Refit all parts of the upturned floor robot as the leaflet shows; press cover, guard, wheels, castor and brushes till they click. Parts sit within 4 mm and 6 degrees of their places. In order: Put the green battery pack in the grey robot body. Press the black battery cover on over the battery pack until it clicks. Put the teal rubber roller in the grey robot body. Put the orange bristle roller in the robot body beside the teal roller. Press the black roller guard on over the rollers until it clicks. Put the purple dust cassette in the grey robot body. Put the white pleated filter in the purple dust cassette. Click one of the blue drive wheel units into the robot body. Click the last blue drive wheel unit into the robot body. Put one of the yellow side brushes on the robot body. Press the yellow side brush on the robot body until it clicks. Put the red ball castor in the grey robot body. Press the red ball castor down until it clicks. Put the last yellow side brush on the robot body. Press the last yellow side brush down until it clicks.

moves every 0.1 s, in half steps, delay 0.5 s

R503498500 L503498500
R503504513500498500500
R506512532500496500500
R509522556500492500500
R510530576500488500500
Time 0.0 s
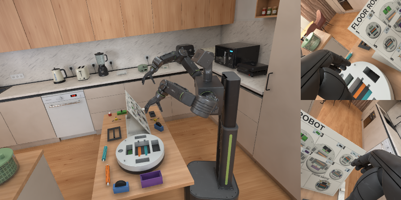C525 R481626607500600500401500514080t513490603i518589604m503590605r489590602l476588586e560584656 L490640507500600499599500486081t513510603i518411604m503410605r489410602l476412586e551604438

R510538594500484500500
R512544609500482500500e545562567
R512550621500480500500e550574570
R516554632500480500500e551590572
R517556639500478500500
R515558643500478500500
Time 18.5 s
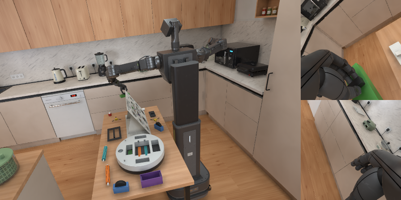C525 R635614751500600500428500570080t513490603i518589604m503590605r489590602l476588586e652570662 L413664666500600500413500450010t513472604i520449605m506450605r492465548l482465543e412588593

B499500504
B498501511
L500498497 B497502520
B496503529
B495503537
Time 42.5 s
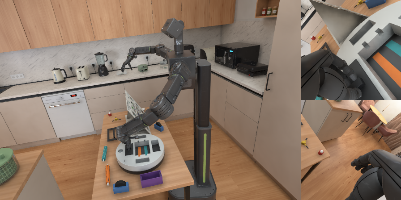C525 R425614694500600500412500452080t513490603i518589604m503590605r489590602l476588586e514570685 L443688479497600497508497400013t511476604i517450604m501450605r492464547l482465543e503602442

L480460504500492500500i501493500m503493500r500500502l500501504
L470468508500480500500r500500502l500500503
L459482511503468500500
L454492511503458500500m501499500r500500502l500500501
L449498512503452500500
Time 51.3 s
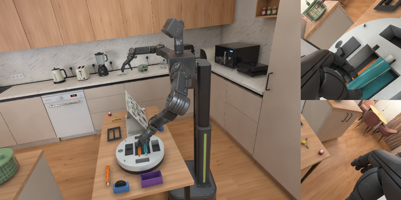C525 R425614694500600500412500452080t513490603i518589604m503590605r489590602l476588586e514570685 L469689481500600502600500510018t513477604i520446605m505446605r491465547l482466543e521595433

hold
hold
L502500499t501494499i499503499m500503499r500499500
Lt500499500i500501500m500501500r500500499
Lt500501500i500499500m500499500r500501500
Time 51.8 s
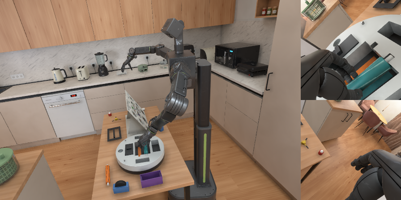C525 R425614694500600500412500452080t513490603i518589604m503590605r489590602l476588586e514570685 L469692481500600502600500510018t513477604i520446605m505446605r491465547l482466543e519596434

Lt500501500i500498500m500498500r500501500
Lt500502500i500497500m500497500
Lt500503500i500497500m500497500r500499500
Li500496500m500496500r500500503l500501501
Lr500501503l500501504
Lr500501505
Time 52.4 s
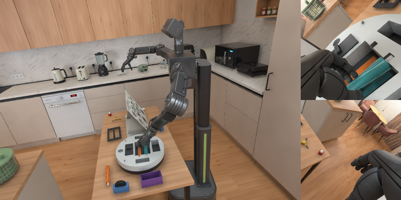C525 R425614694500600500412500452080t513490603i518589604m503590605r489590602l476588586e514570685 L469692481500600502600500510021t513479605i520445605m506445605r492466547l482466543e519596434

Li500499500m500499500
L503488500t500504500i500495500m500495500
L502468499r500500502l500500501
L492446494t500504500l500500501
L477432483500498500500r500500502l500500501
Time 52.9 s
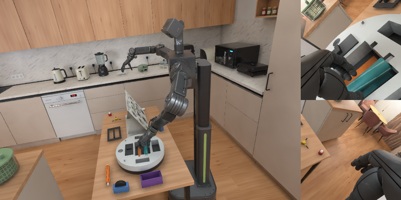C525 R425614694500600500412500452080t513490603i518589604m503590605r489590602l476588586e514570685 L469692481500600502600500510029t513481605i520440605m506440605r492466550l482467546e519596434

L451438465500496500500l500500501
L423458448500494500500l500500501
L399482432500492500500
L381496420500490500500l501500501
L373504414498490501500
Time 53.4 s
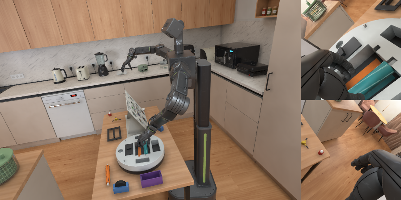C525 R425614694500600500412500452080t513490603i518589604m503590605r489590602l476588586e514570685 L469687481500600502600500510037t513485605i520435605m506435605r492467554l482467548e521594433

L369506412498490501500
L370506411498490501500e432514522
L368506411498490501500
L372508413497490503500
L377510416497490503500
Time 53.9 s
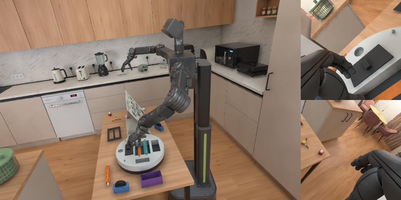C525 R425614694500600500412500452080t513490603i518589604m503590605r489590602l476588586e514570685 L453682470501600502599499514038t513486605i520435605m506435605r492467555l482467549e521591433

L391520425497490503500
L411536440497492503500
L435552456497492503500
L460560472
L481554484
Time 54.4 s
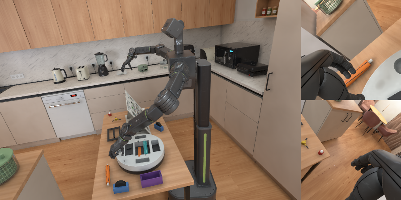C525 R425614694500600500412500452080t513490603i518589604m503590605r489590602l476588586e514570685 L425684452501600501598499521038t513486605i520435605m506435605r492467555l482467549e506594438

L493536492
hold
hold
hold
hold
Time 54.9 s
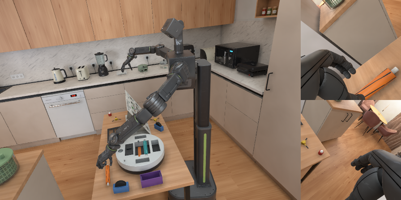C525 R425614694500600500412500452080t513490603i518589604m503590605r489590602l476588586e514570685 L412692444500600500597500525038t513486605i520435605m506435605r492467555l482467549e493601447

hold
L503516500
L503532500
L503544500
L503546500t500497500i500503500m500503500
L503542500500498500500t500495500i500505500m500505500
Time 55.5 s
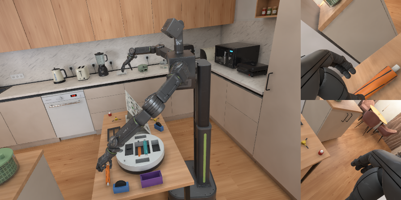C525 R425614694500600500412500452080t513490603i518589604m503590605r489590602l476588586e514570685 L412695443500600500597500525038t513486605i520435605m506435605r492467555l482467549e492603448

L503534500t500495500i500505500m500505500
L503522500t500495500i500505500m500505500
Lt500495500i500505500m500505500
Lt500496500i500505500m500505500
Lt500495500i500505500m500505500
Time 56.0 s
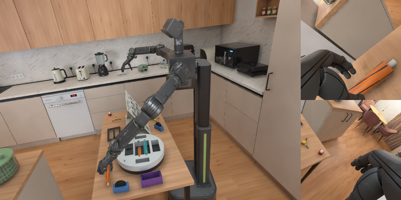C525 R425614694500600500412500452080t513490603i518589604m503590605r489590602l476588586e514570685 L412702443500600500597500525034t513484605i520438605m506438605r492467555l482467549e490608452

Lt500500499i500506500
Lt500496499i500502499m500502499
Lt501491498i499503499m499503499r500499499l500500499
Lt501485497i499503499m499504498r500500497l500500498
L503496500i499505499
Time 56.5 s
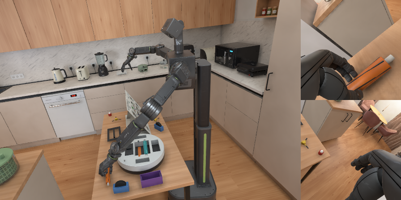C525 R425614694500600500412500452080t513490603i518589604m503590605r489590602l476588586e514570685 L412705443500600500597500526022t513479605i520444606m506444606r492467555l482467549e489610454

L504478502i499507498m500506497l500500498e501482489
L505458503r500500498l501500498
L511432506500502500500m500507498r500500498
L519414513500504500500r500500498l500500498
L535400525500506500500
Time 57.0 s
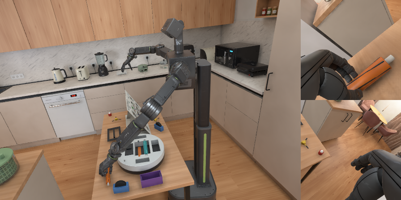C525 R425614694500600500412500452080t513490603i518589604m503590605r489590602l476588586e514570685 L412705443500600500597500526019t513477605i520445606m505445605r492466553l482467548e489610455

L552396539500508500500r500500498l500500498
L575408559500508500500
L594424575501508502500
L610446587503508500500r500499499l500499499
L618464594502508499500
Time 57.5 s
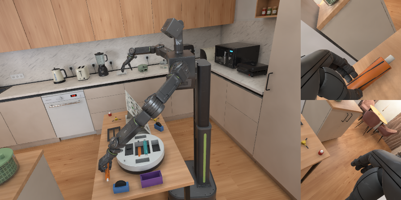C525 R425614694500600500412500452080t513490603i518589604m503590605r489590602l476588586e515570685 L414693445500600500597500525019t513477605i520446605m505446606r492467550l482467545e494602446

L622476595502508499500
L623484597502508499500
L618490594502508499500r500499499l500499499
L610496587502508499500
L595516574502508499500
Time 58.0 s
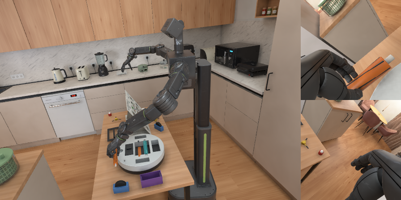C525 R425614694500600500412500452080t513490603i518589604m503590605r489590602l476588586e514570685 L430680458500600499598500520019t513477605i520446605m505446606r492466548l482466543e510593436

L578536560e497514503
L554552541502506499500r499499499e482520507
L532556525e477524510
L518542511
hold
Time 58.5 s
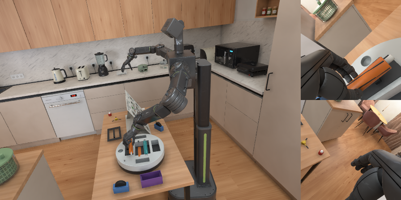C525 R425614694500600500412500452080t513490603i518589604m503590605r489590602l476588586e514569685 L450678473500600499599500516019t513477605i520446605m505446606r492465547l482465542e518591433

hold
hold
hold
hold
L502504499500502497500
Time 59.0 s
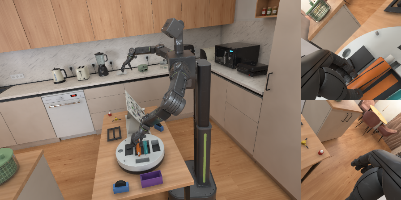C525 R425614694500600500412500452080t513490603i518589604m503590605r489590602l476588586e514570685 L458686480500600500599500513019t513477605i520446605m505446606r491464547l482465542e516595434

L502508499500504497500
L503510500
L503510500
L503512500
L502514499
L502514499
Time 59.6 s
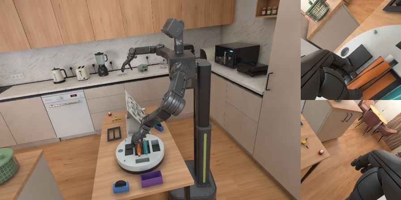C525 R425614694500600500412500452080t513490603i518589604m503590605r489590602l476588586e514570685 L458687480500600500599500513019t513477605i520446605m505446606r491464547l482465542e516595435

L502514499
L502512499
L503510500
hold
L502502499499500498500
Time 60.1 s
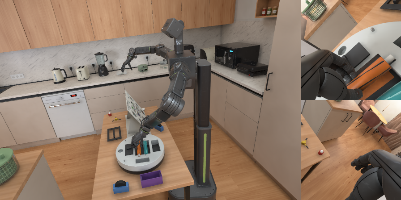C525 R425614694500600500412500452080t513490603i518589604m503590605r489590602l476588586e514570685 L458689480502600500599498511019t513477605i520446605m505446606r491464547l482465542e515596435

L502500499
L502500499
L502500499500500500500
hold
hold
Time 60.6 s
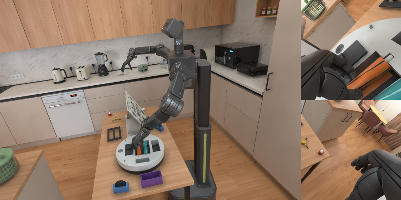C525 R425614694500600500412500452080t513490603i518589604m503590605r489590602l476588586e514570685 L458692480502600500599498511019t513477605i520446605m505446606r491464547l482465542e514598436

Lt500493498i500504499m500504498
Lt500499500i500501500m500501500
Lt500501500i500499500m500499500
Lt500501500i500498500m500498500
Lt500501500i500497500m500497500
Lt500502500i500497500m500496500
Lt500504500i500495500m500492500r500501502l500501501
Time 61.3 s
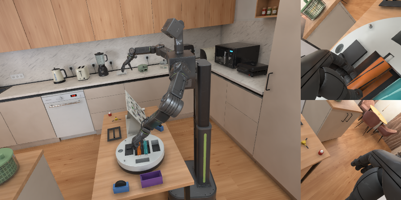C525 R425614694500600500412500452080t513490603i518589604m503590605r489590602l476588586e514570685 L458692480502600500599498511019t513478605i520446605m505446605r491464547l482465542e514598436

Lt500503500r500502505l500502504
Li500498500m500492501r500501504
Lm500492502l501501505
L500492500r500500504
L499474498l501500503
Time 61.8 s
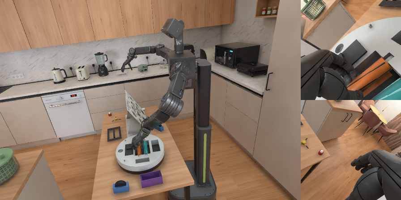C525 R425614694500600500412500452080t513490603i518589604m503590605r489590602l476588586e514570685 L458692480502600500599498511026t512481605i520442606m505444605r491465547l482465542e514598436

L496454495500502500500t500503500i500496500m500489501r500500503
L491440489500508500500t500507500i500492500m500488500l500500501
L485434479501516502500m500496499r500500501
L475436468501526502500m500501499
L466440461501536502500i500499500
